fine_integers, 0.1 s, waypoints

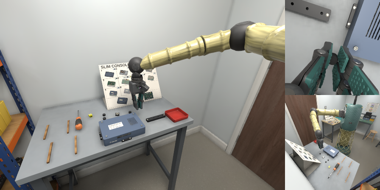R 767 -387 80, -4 2 -100, 42 91 0, 13. Base. Camera 329 110 472, 57 -70 -44, -77 -63 1
76716,-38682,7964,-6696,-30224,-117,1269,0,0,0

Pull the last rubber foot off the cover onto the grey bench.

78313,-40086,6523,-6753,-30515,84,0,-2,0,0
